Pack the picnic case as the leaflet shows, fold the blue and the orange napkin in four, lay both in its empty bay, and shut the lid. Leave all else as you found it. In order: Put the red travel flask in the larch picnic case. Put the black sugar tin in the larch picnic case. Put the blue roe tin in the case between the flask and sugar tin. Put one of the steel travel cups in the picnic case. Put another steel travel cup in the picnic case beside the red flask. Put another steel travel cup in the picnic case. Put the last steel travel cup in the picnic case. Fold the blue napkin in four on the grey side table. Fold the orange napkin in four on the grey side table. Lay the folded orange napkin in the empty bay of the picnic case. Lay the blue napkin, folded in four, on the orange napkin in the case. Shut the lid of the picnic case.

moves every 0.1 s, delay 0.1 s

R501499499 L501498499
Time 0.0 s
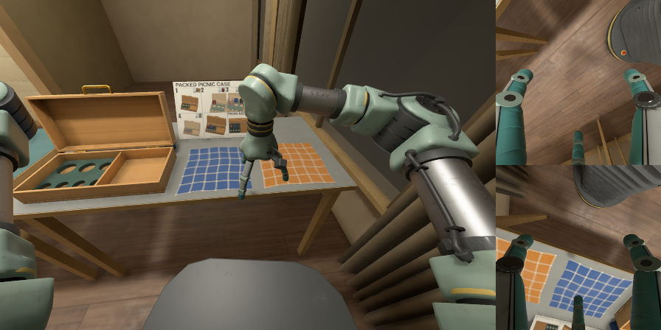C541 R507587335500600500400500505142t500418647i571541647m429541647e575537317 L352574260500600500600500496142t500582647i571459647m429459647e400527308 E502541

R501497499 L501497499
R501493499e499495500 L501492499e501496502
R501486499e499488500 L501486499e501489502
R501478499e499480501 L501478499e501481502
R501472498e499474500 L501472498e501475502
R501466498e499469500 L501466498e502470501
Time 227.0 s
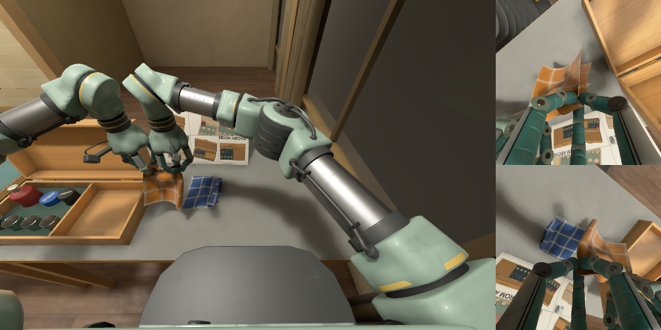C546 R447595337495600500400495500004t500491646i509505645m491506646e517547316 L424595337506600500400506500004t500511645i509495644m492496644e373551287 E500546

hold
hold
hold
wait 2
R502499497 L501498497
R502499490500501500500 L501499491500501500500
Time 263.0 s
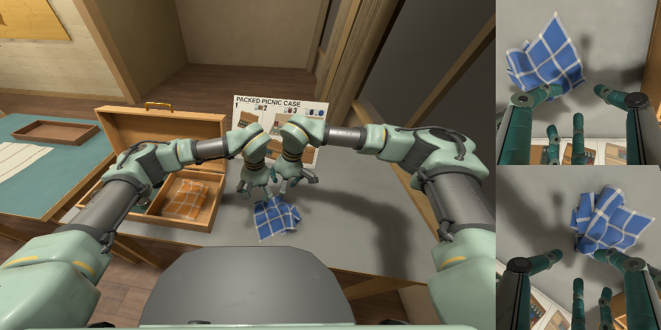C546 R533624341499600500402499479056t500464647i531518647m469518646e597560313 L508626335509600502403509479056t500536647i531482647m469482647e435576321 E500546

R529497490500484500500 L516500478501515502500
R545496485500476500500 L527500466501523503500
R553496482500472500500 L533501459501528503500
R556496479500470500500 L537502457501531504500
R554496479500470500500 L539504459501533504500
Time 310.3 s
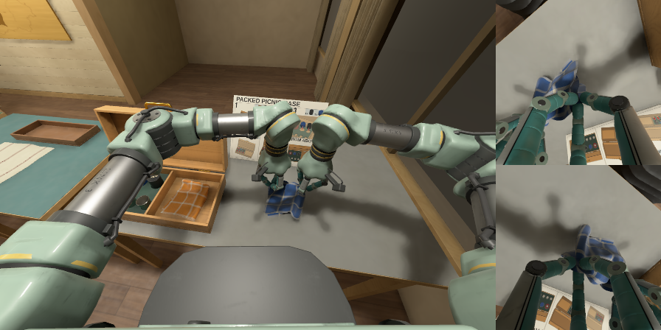C546 R546608330497600501401497515006t500487645i509505643m491505643e613553302 L520608334503600500401503516005t500512644i508496643m492494644e448552324 E500546

R489460494 L490461493
L493476495
R497489497
Rt500505498m506497497
R499498499
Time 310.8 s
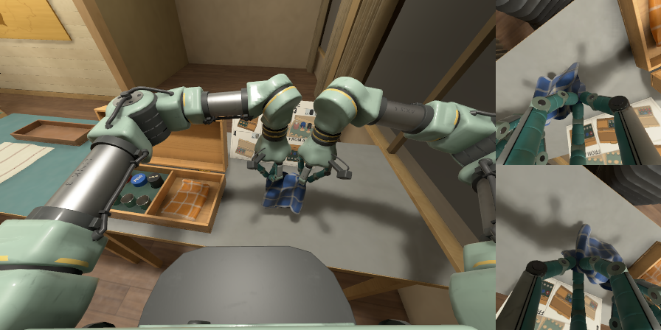C546 R544598329497600501401497515006t500487645i509505644m491505644e611547304 L517598333503600500401503515005t500512645i508495643m492494644e446545324 E500546

Ri495496497
Ri494496497
hold
hold
hold
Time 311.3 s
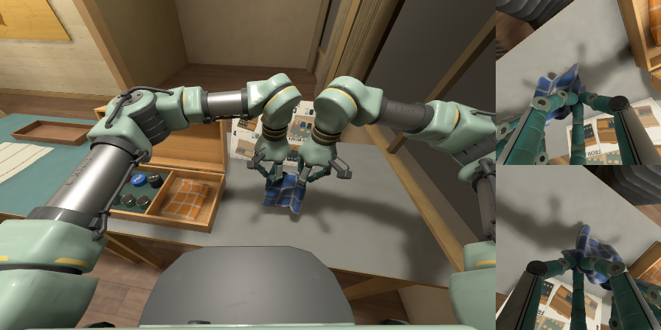C546 R544598329497600501401497515006t500487645i509505644m491505644e611547304 L517598332503600500401503515005t500512645i508495643m492494644e446545323 E500546

hold
hold
hold
hold
hold
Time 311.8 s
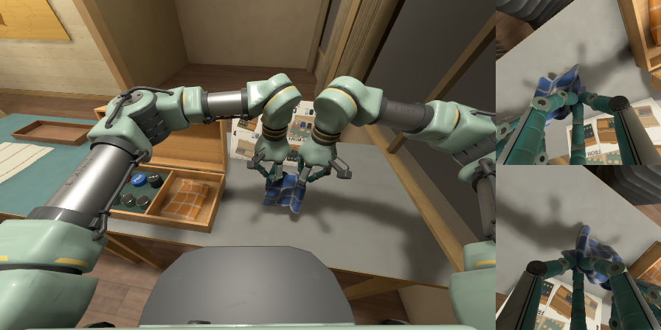C546 R544598329497600501401497515006t500487645i509505644m491505644e611547304 L517598333503600500401503515005t500512645i508495643m492494644e446545323 E500546

hold
hold
hold
R489498497499500500500 L489498497499500500500
R477496494498500500500 L477497494498500500500
R459494491497500500500 L460495491497500500500
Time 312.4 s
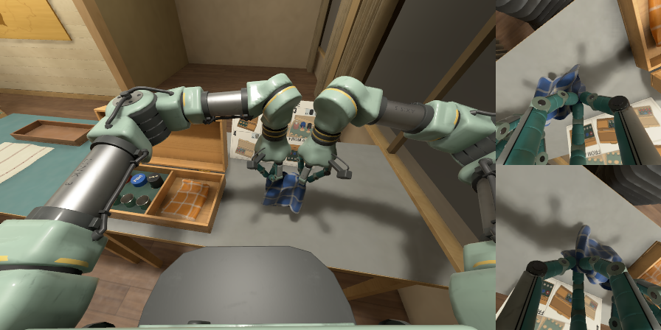C546 R543598328497600500401497515006t500487645i508505644m491505644e608547305 L516598332503600500401503515005t500512645i508495643m492494644e443545324 E500546

R446493489496500501500 L446493489496500500500
R438493487495500501500 L438492488495500500500
R435492486494500501500 L435492486494500501500
R434492486494500501500 L435492486494500501500
R435492486494500501500 L435492485494500501500
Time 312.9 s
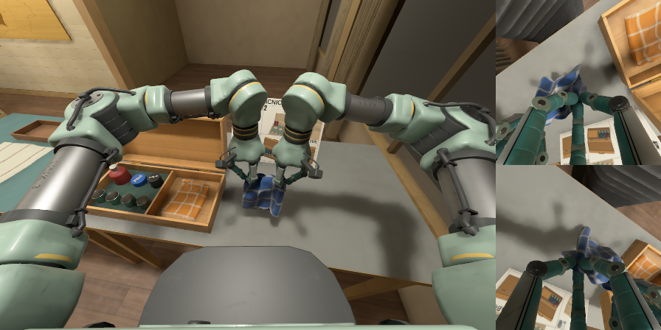C546 R524596325496600495401497515006t500487645i508505644m491505644e594547314 L498596329503600494401504515005t500512645i508495643m492494644e427545321 E500546

R434492485494500502500 L435492486494500501500
R435493484495500502500 L435492484494500501500
R436494482495500502500 L436494483494500501500
R438495480495500501500 L437495480494500501500
R439497477495500501500 L440497477494500501500
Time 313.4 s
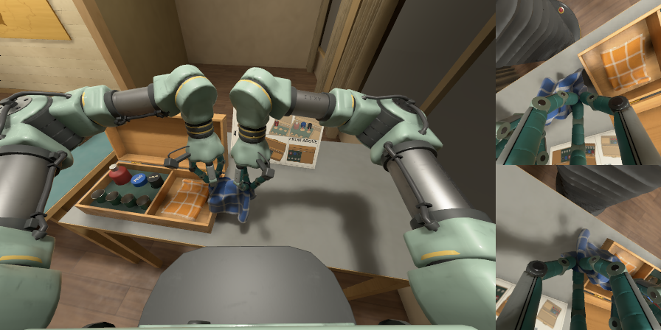C546 R496594318495599486401497516006t500487645i508505644m491505644e565548323 L469594322502599486401504515005t500512645i508495643m492494644e399543310 E500546

R442499475495500501500 L442498475495501501500
R444501472496500502500 L445501471495501501500
R447502469496500502500 L447502469495500501500
R449504466496500502500 L449504467495500501500
R451505465496500502500 L451504465496500501500
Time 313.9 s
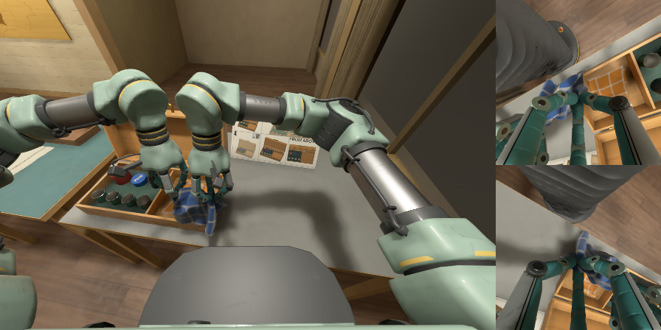C546 R474594309494598480401497516006t500487645i509505644m491505644e547550324 L448594313501598479401505515005t500512645i508495643m492494644e384544298 E500546

R452505464496500501500 L452505464496500501500
R453507464496500501500 L454507464496500501500
R458512467497500501500 L458513467496500501500
R465520472497500501500 L465520472
R477528480 L476528480
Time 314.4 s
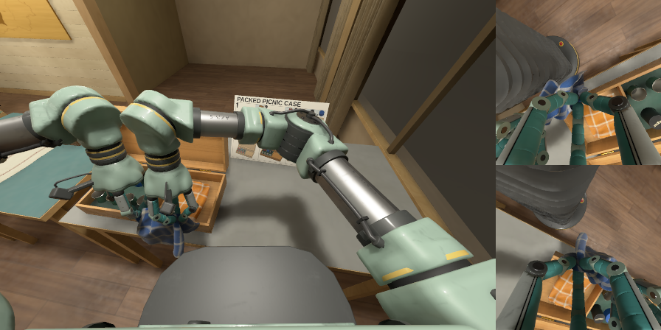C546 R453597295493596474401497516006t500487645i508505644m491505644e525556319 L427598299501596474401505515005t500512645i508495643m492494644e367547277 E500546

R488534490 L488533490
R497535503501501501500 L497535503
R502533515503500501500 L503533515502500500500
R505526528505500500500 L506526528504500500500
R507519537506500499500 L507518537506500499500
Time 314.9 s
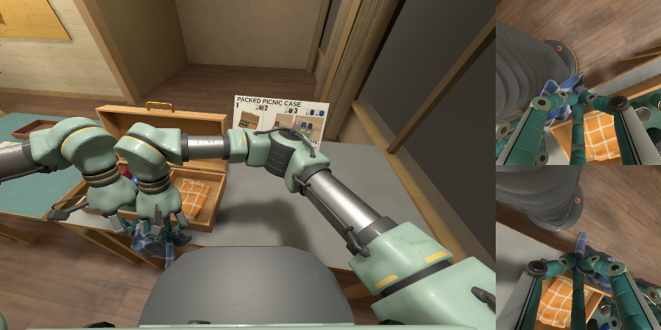C546 R449609293492596474401496516006t500487645i509505644m491505644e523564318 L423610297500596473401505515005t500512645i508495643m492494644e365552274 E500546

R508513542507500499500 L507513542508500499500
R508511545508500499500 L508511544508500499500
R507511544508500499500 L509512544508500499500
R507513544508501499500 L509512544508500499500
R507514544508501499500 L509514544509500499500
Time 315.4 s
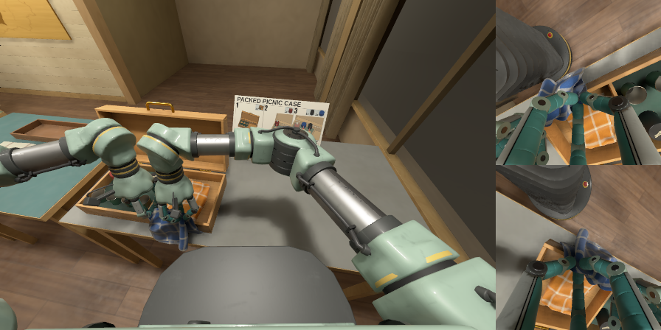C546 R451616309493598483401496516006t500487645i508505644m491505644e526563319 L425617313502598481401505515005t500512645i508495643m492494644e369555282 E500546

R506515544509500499500 L510514543509500499500
R506514543509500499500 L510514542509500499500
R506513542508500499500t500506497 L509513541508500499500
R507512540507500499500 L509512540507500499500
R507511540506500499500 L508511539506500499500
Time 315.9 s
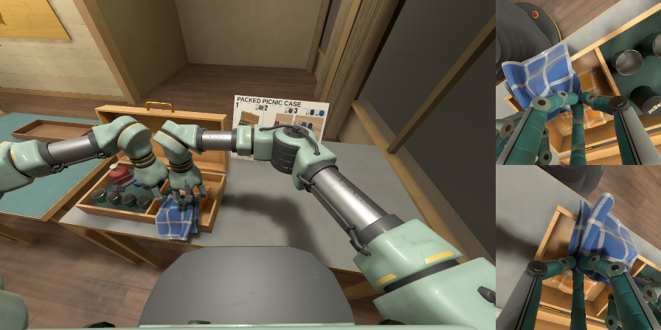C546 R453623328495600494401496516006t500487645i508505644m491505644e526562319 L429623331503600492401505516005t500512645i508495643m492494644e375559289 E500546

R507511537505500499500 L507511537505500499500
R506511535504500500500 L506511535504500500500
R506513532 L506512532e518506518
R506514529 L506514529502499500500e519507518
R505516524 L505516525e518509516
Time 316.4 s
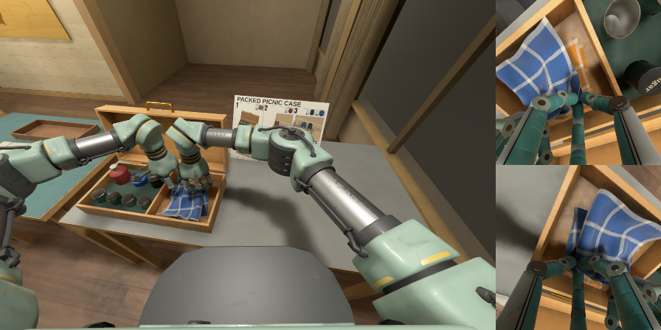C546 R456629344496600500401496515006t500487645i508505644m491505644e524564318 L432629348504600498401504516005t500512645i508495643m492494644e383562298 E500546

R504517519 L504517520e516510514
R503518513 L503518513
R502517508 L502517508
R502511503 L501512503
hold
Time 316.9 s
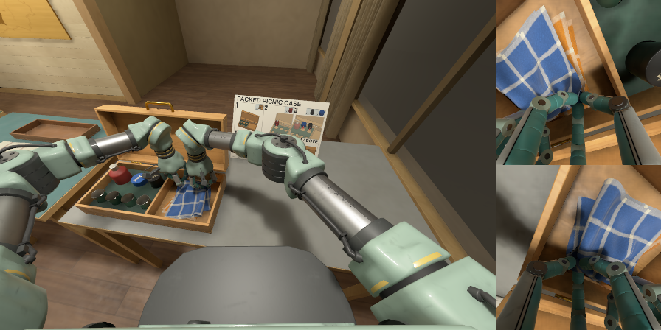C546 R457635351496600500401496515006t500487645i508505644m491505644e521567316 L433635355505600499401505515005t500512645i508495643m492494644e387565301 E500546

hold
hold
R502499499
hold
hold
hold
